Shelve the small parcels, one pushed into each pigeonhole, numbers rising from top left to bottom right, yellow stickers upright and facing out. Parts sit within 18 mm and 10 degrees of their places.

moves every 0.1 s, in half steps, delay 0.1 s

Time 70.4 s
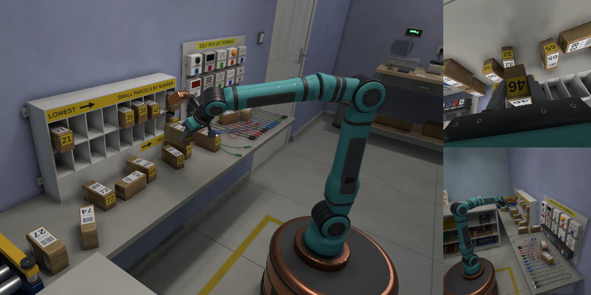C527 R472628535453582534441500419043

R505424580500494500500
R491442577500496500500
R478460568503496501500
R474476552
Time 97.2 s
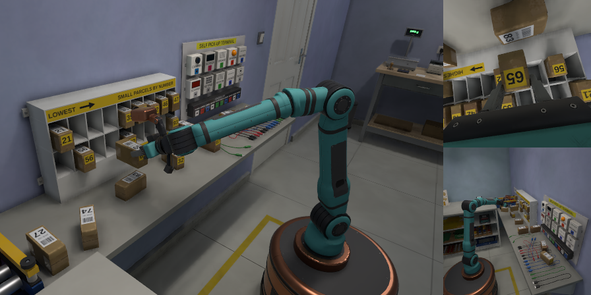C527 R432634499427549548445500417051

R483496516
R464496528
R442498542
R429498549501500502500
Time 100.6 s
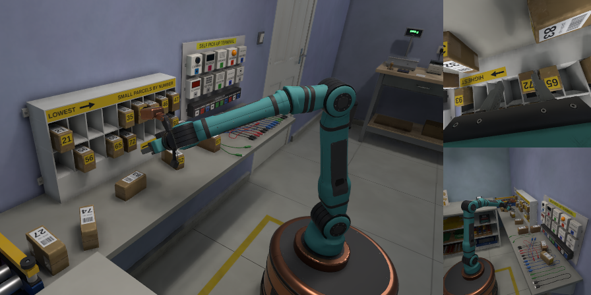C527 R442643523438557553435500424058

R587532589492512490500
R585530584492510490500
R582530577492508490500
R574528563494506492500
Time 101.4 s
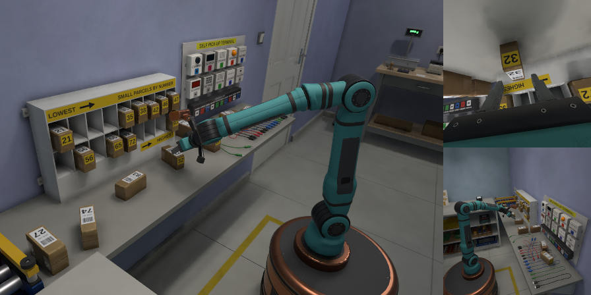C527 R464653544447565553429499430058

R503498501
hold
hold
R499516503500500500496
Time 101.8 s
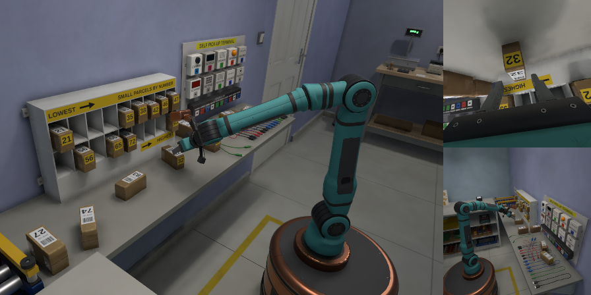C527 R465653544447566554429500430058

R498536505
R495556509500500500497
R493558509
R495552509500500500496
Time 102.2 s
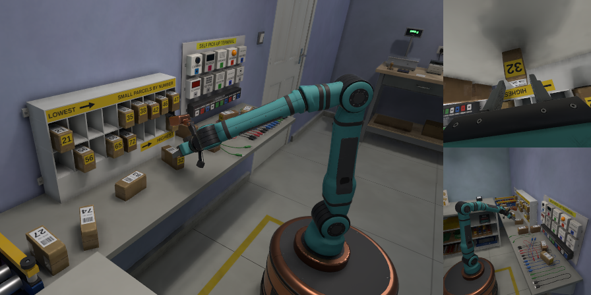C527 R464662545447566554429500430051

R496542506
R499526503
hold
hold
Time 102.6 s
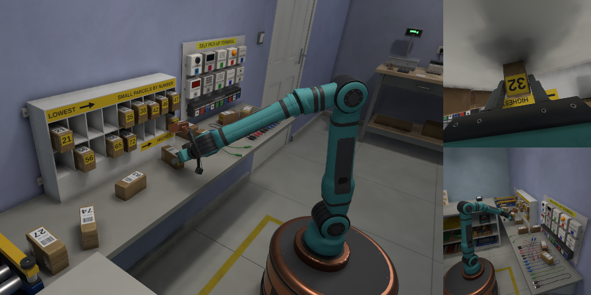C527 R463668546447566554429500430047

R503496501500500500496
hold
R503496501500500500496
hold
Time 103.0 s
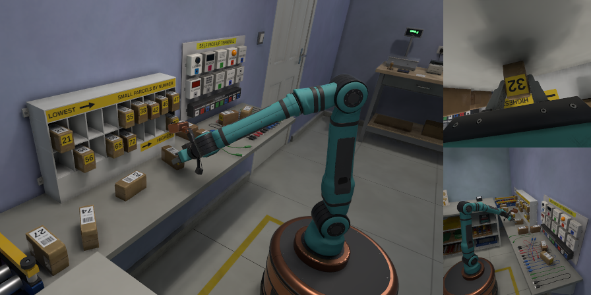C527 R463668546447566554429500430043

R502494499
R501476497
R499456492
R494432474
R490418454500498500500
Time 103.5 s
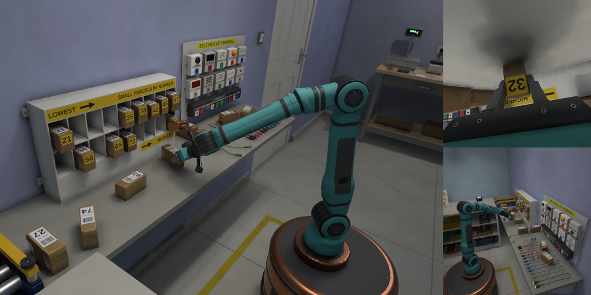C527 R463663545447566554429500430043

R483410433500496500500
R480410420500494500500
R478412410501490502500
R475416404501488502500
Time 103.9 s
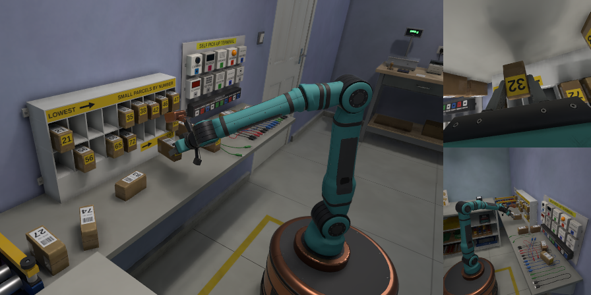C527 R459648533446566552430500428043

R475418402501486502500
R472420401498484501500
R466420404498484501500
R462420408498484501500
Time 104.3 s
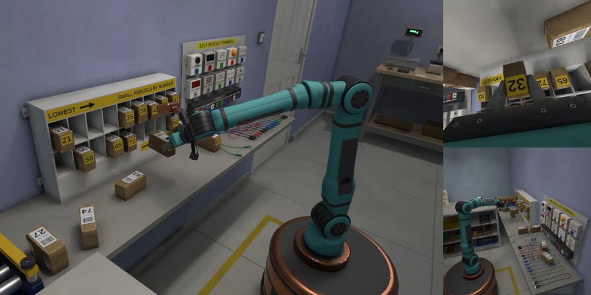C527 R454634516442566548437500422043

R452420416501486502500
R441420425501488502500
R431426444
R424434464498494501500
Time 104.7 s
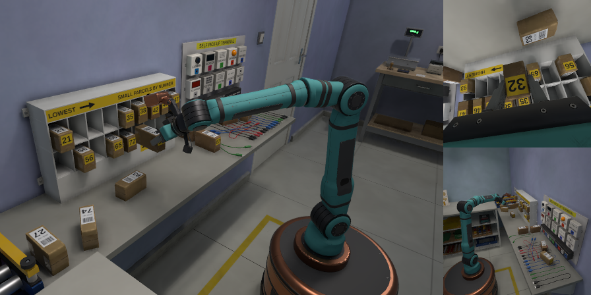C527 R445621501438566543443500418043

R430452488
R442468502
R467482509501500502500
hold
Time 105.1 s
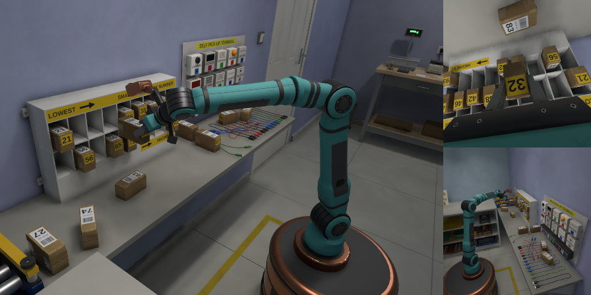C527 R433613498438566541445500417043

hold
hold
hold
hold
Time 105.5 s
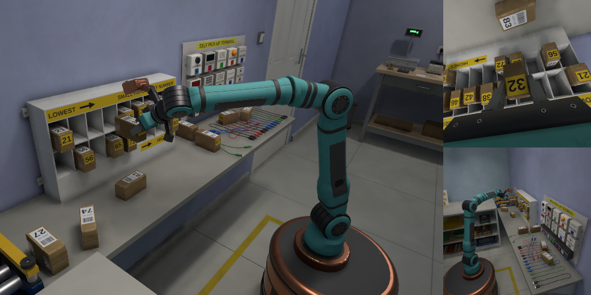C527 R432613499437566542445500417043

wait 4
R484498513
R463498526
R440498542
R428498550
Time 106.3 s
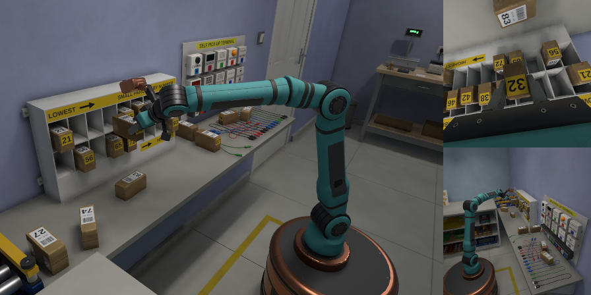C527 R427613502438566541445500417043

R425496555
R428496551
R436496548
R443496541
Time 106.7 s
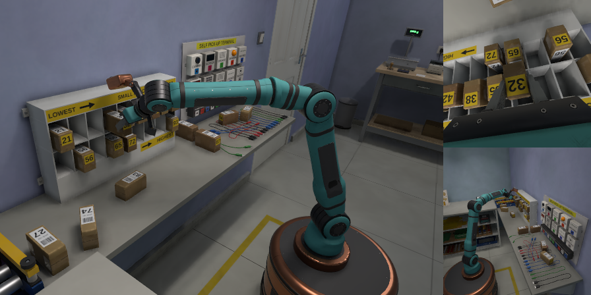C527 R413613511438566541445500417043

R454500534
R465502525
R475504519
R485506515501500502500
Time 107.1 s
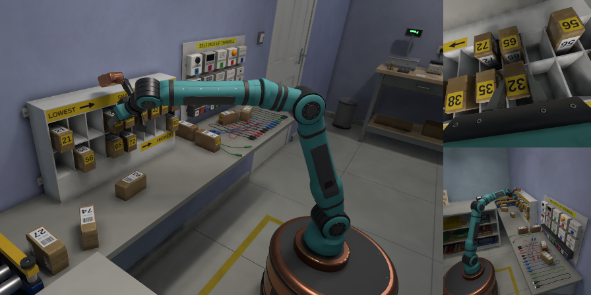C527 R406614516437566541445500417043

hold
R498500505
hold
hold
R503498501500500500510
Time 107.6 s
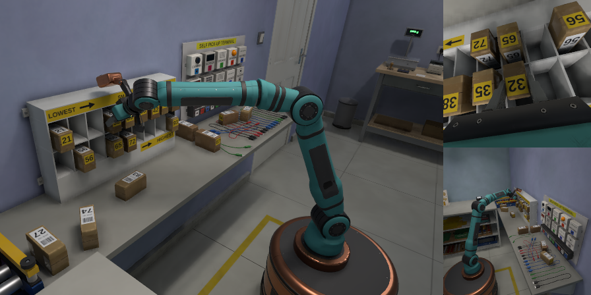C527 R405615517437566542445500417043

R502498499500500500508
hold
hold
R510496498
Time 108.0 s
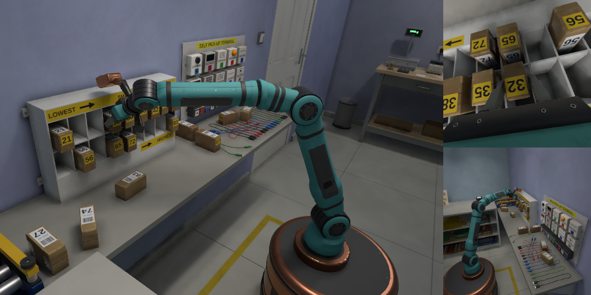C527 R405615517437566542445500417051

R522496491
R542496476
R562496461
R578496453499492498500
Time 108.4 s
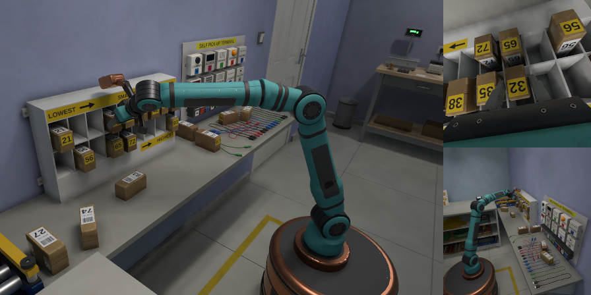C527 R410615513437565542445500417051

R586500451498480496500
R579502456497468497500
R568504465497460497500
R549504473497456497518
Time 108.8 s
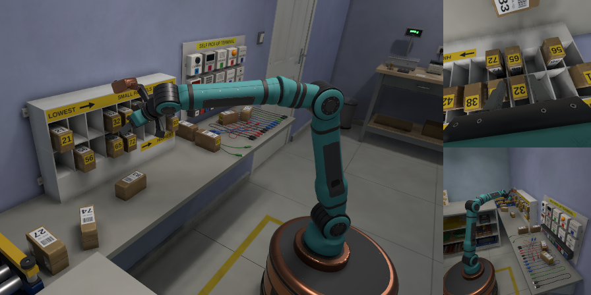C527 R424616505432567531459500409051

R534504482498454496500
R521502487499454498500
R512500488500454500500
R507500491498454501500
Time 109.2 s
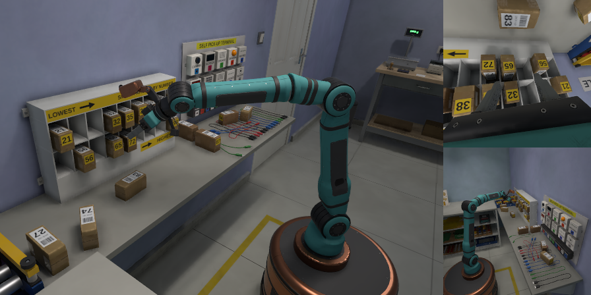C527 R428617501427568511486501401069

R503498492498454501500
R500502496498454501500
R498504496499454503500
R499508498499454503500
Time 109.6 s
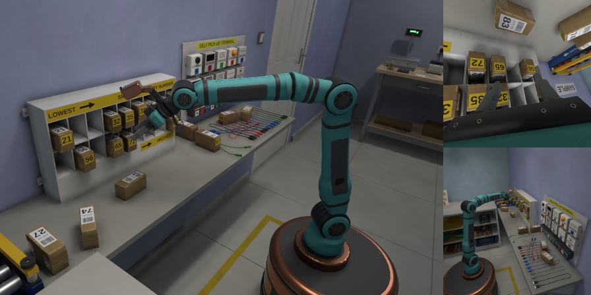C527 R428618500427568490513500401069

R499512498498454505500
R500518500497454508500
R501526502495454509500
R504536505495456509500
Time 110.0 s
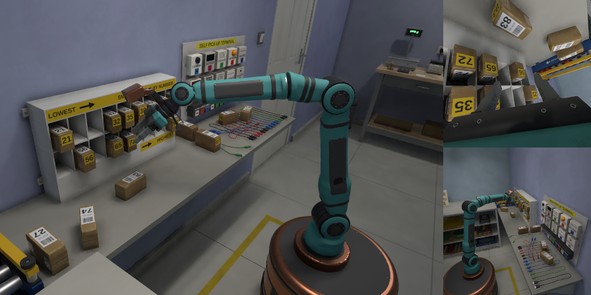C527 R428621500430565469540500408069

R505546507494456511500
R508556508492456512500
R508566510490456513500
R507574512488458514500
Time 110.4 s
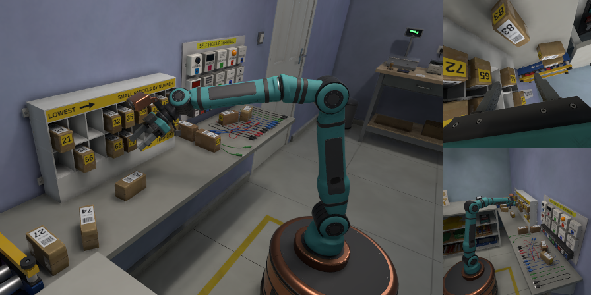C527 R428631501437559449563500422069

R510580513486458514500
R511580517485460515500
R513580516484462513500
R512570514485466511500
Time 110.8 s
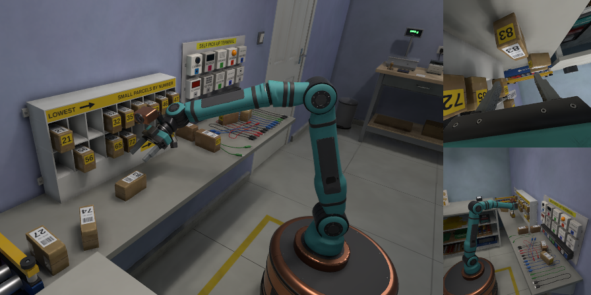C527 R430645504447548430580500440069

R511560511488472507500
R508540508493480503500
R506520504496490502500
hold
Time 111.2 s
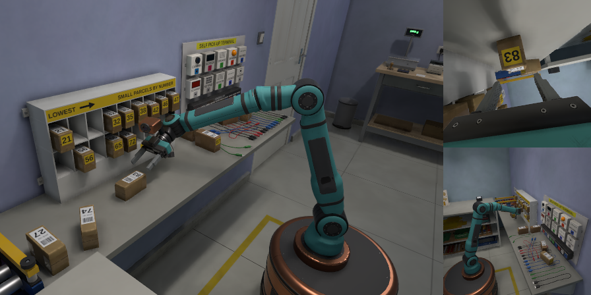C527 R431654505456542421587500451069

hold
hold
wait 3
R499496498
hold
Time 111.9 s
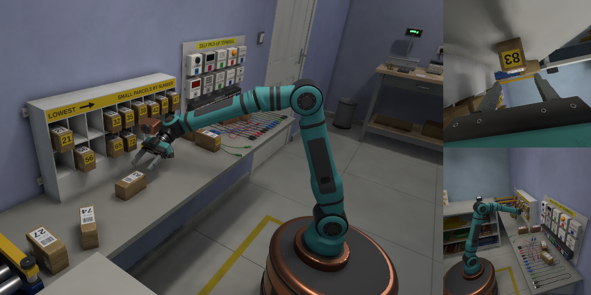C527 R431654505456542421587500451069

hold
hold
hold
R501512497500500500496
R499526492
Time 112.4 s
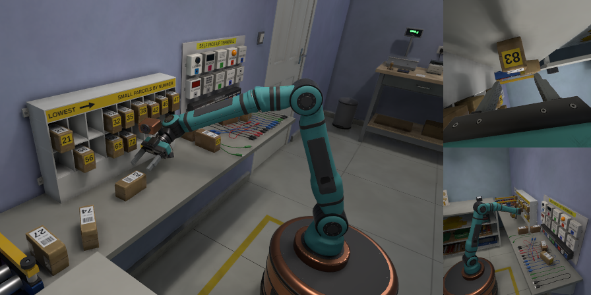C527 R431654505456542421587500451067

R495538489500500500496
R495538487
R496534491500500500496
R499528492
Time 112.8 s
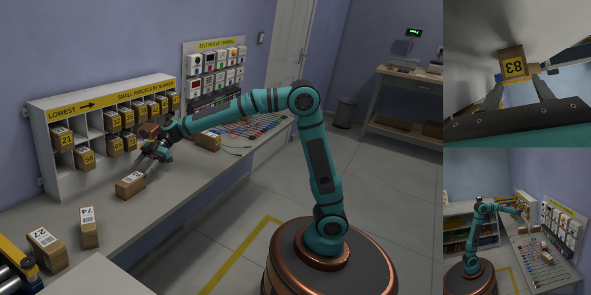C527 R430661503456542421587500451057

R500516496
R501506497
hold
R502496499500500500496
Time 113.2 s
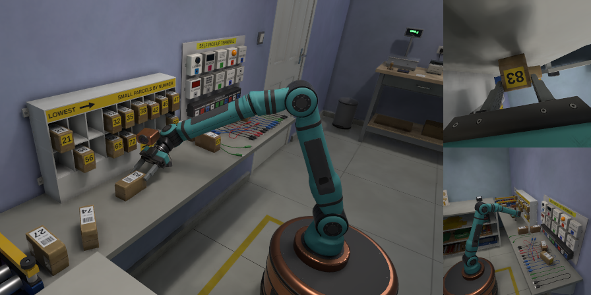C527 R430664502456542421587500451057

hold
R502496499500500500496
hold
R503494501500500500496
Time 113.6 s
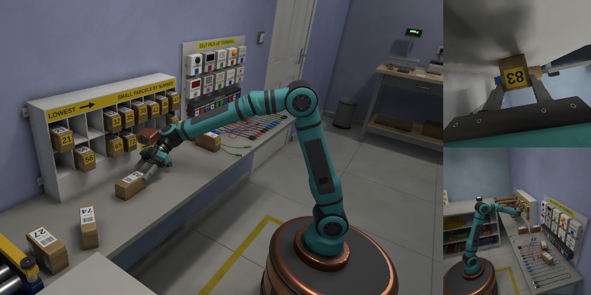C527 R430664502456542421587500451052

R504476500500502500500
R508454499504506498500
R517430495507516497500
R529418492512524493500
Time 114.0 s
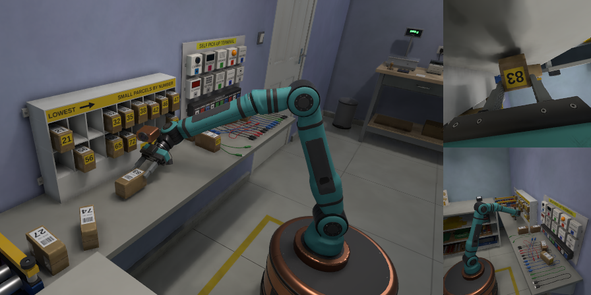C527 R431658502454545423585499448052

R538414488516532491500
R543418489517536489500
R543424489516538487500
R544430490515540485500
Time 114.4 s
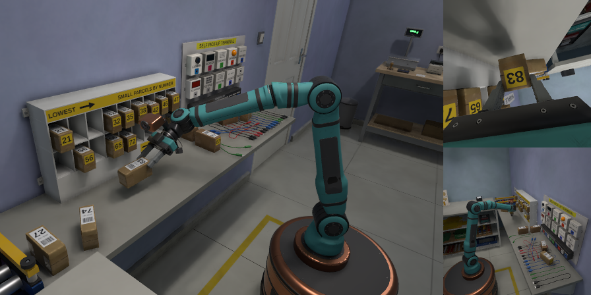C527 R437644500443555439573500432052

R547434493514540486500
R548438495512540486500
R552444500510540487500
R552450506508542488500
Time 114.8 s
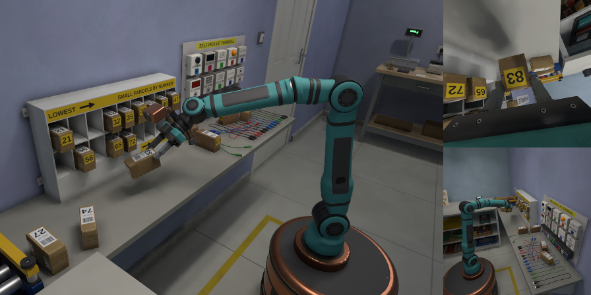C527 R445634499436565459554500416052

R557458511504544490500
R559464517503544492500
R560472525500544496500
R562480528501544497500
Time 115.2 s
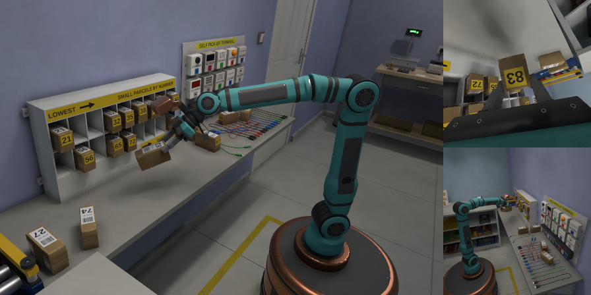C527 R455628501431569478530500405052

R562488535501544502500
R562494539500544504500
R559498543500544506500
R554502547499544509500
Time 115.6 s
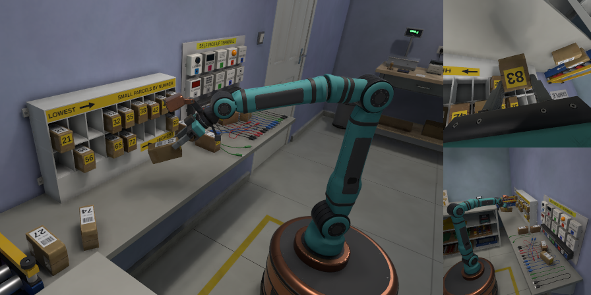C527 R466627508427568497504500400052

R545506551501544508500
R536508554502542510500
R523510560504542514500
R509514568504542516500
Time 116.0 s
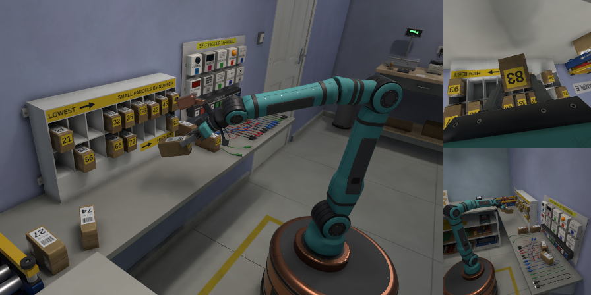C527 R472628516425564514481500402052

R486518575507540521500
R466522579509538522500
R449526582512534523500
R443524578511530521500
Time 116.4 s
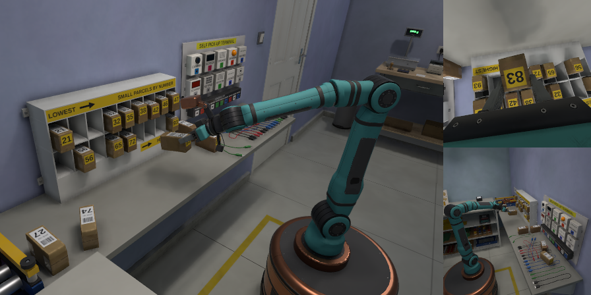C527 R468632530423552537457500410052

R449520569510526518500
R460514554508520514500
R475508534506512508500
hold
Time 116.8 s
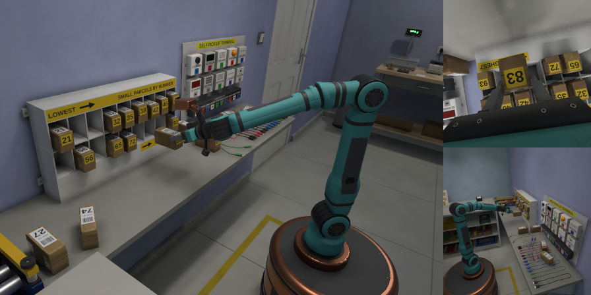C527 R460635540424543549446500416052

hold
hold
R484498513
R461498527
R440498542
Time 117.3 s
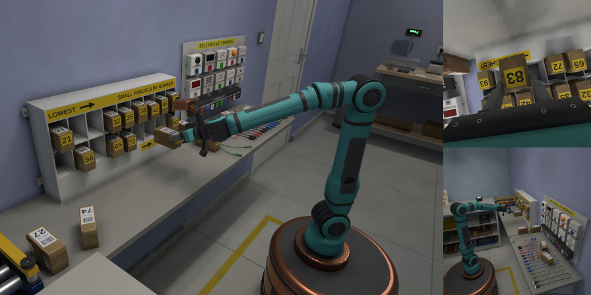C527 R458635542424543550445500416052

R428498550
R426496552
R428496550
R435496547
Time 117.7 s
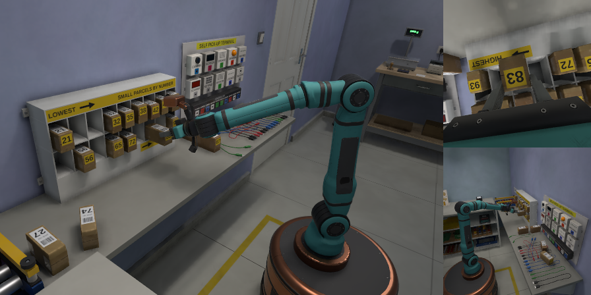C527 R445636550424543549445500416052

R442496542
R453500533
R465502525
R475506519
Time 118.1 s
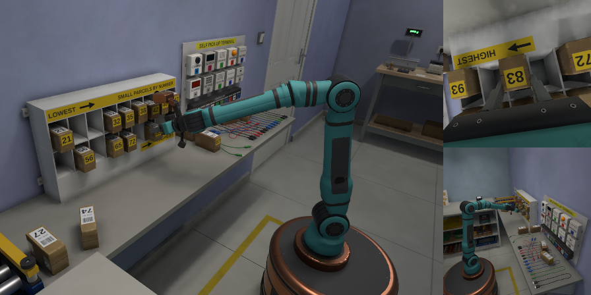C527 R435636557424543549445500416052

R484506513
R492504506
hold
hold
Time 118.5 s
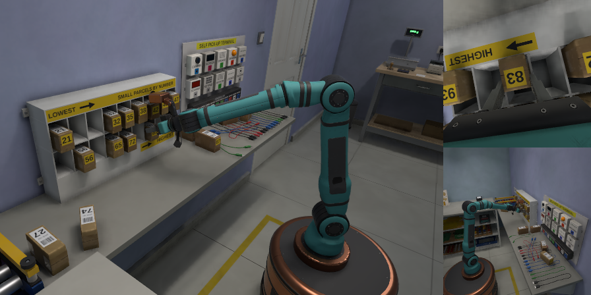C527 R431637559424542550445500416052

hold
R503498501500500500510
R503498501500500500508
hold
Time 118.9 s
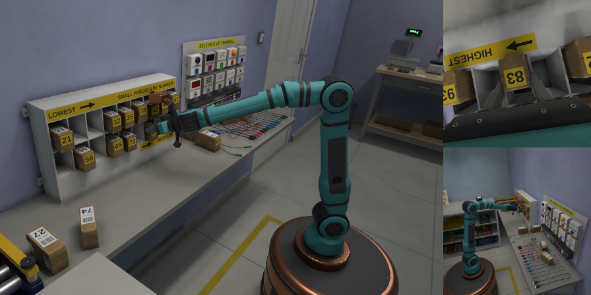C527 R432637559424542550445500416060

hold
R507498497
R519498488
R538496476
R556496464
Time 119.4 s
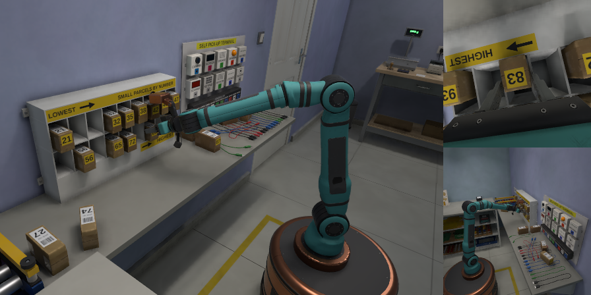C527 R433638558424542550445500416060

R572498466
R582502474
R595506493499502498500
R605510517
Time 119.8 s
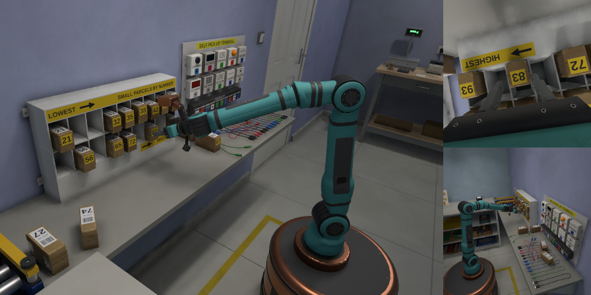C527 R445638552424542550445500416060

R612514540498502496508
R609516559
R603518572498502496500
R597518581497502497500
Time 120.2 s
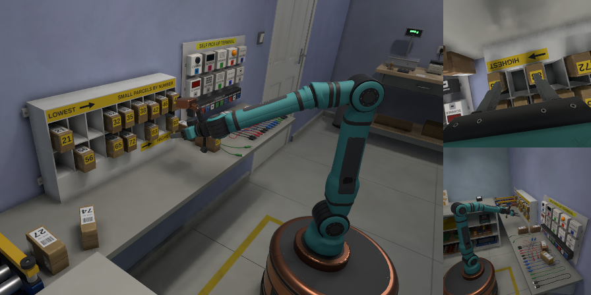C527 R464640559425543550444500417068

R594518586496502495500
R591518588
R591518588498502496500
R593520587498502496500
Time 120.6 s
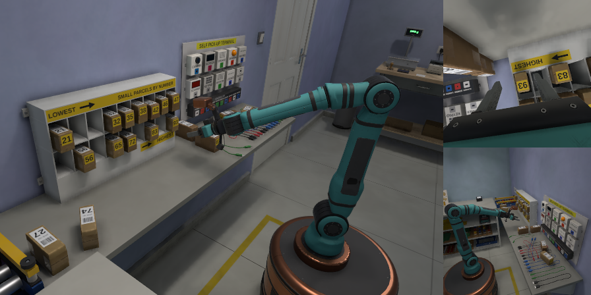C527 R480644574426546550444500417068

R592518581
R588518572498502496500
R578516558
R564518545
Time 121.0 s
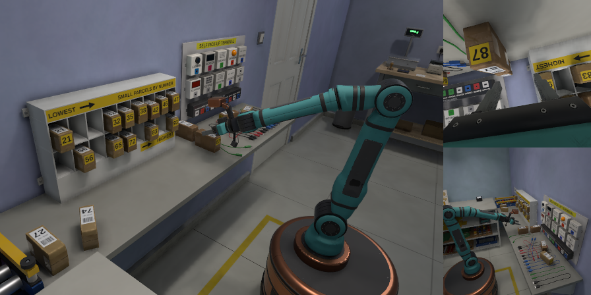C527 R496648588427548549444500417068

R545512529
R524508516
hold
R503498501500502500500
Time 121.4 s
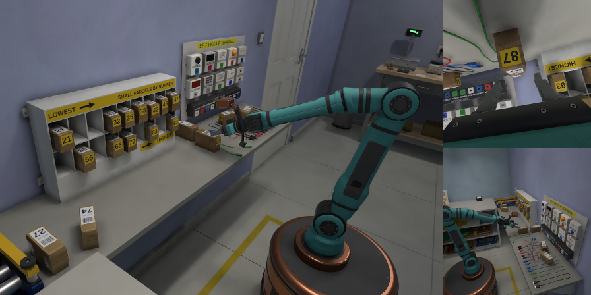C527 R503650593428548550443500418068

hold
hold
hold
R498508501500500500496
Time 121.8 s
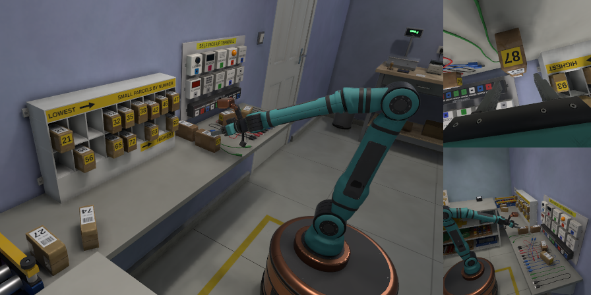C527 R503650593428548550443500418068

R495522504
R492536506500500500496
R490542506
R492540506500500500496
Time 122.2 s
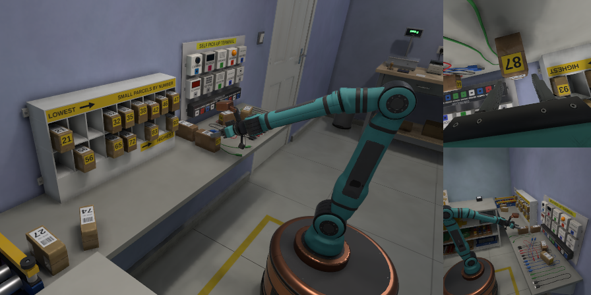C527 R502656594428548550443500418060

R493532505
R497518503
hold
R502500499
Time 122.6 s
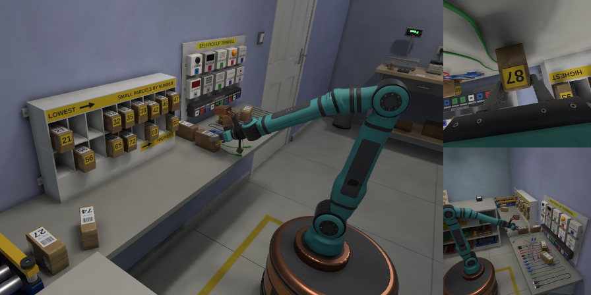C527 R501660595428548550443500418056

R502498499500500500496
hold
R502498499500500500496
hold
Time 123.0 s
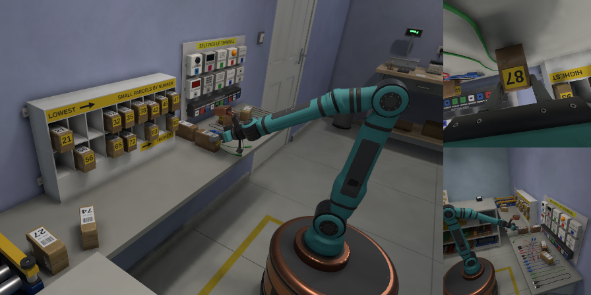C527 R501660595428548550443500418051

R502496499500500500496
R501486497
R500474494
R498458479
R493448462
